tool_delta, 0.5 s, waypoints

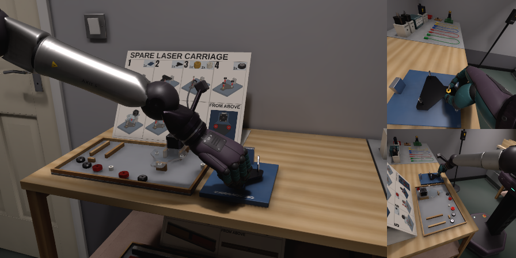R 84 342 656, 25 90 36, 82 0 -57, 9, tips 15 30 124, 15 64 125, 7 43 70, -10 41 62, -21 39 56. Camera 388, -1 33 94, 100 2 0

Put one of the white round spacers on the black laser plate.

R517489458500500500502t500500500i500502500m499500504r500500504l501499504
